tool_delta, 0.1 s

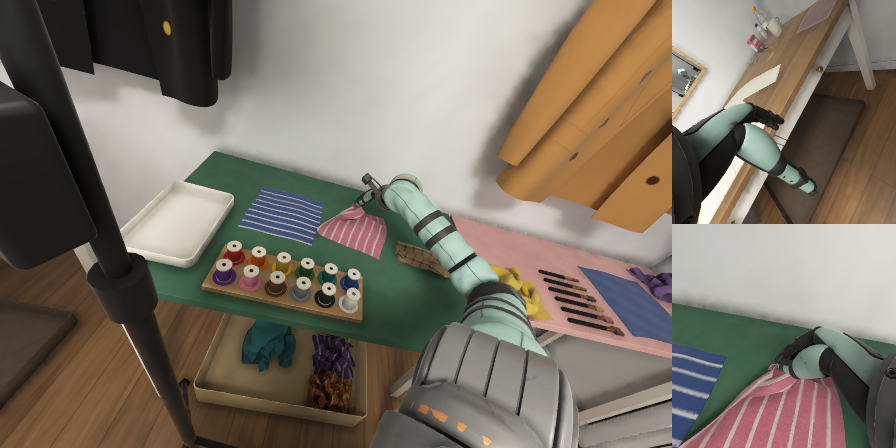R 180 437 631, -49 85 19, 40 3 92, 0, tips 12 48 101, 18 53 104, 3 53 105. L -543 333 33, 0 100 0, 89 0 -45, 81, tips 13 10 103, 18 -89 104, 3 -89 105. Base. Head -55 30. Camera 501, 17 63 76, 97 -26 0

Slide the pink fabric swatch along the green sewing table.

R473503494502511501500t504518489i499486495m501492497 L500500500 B500500500
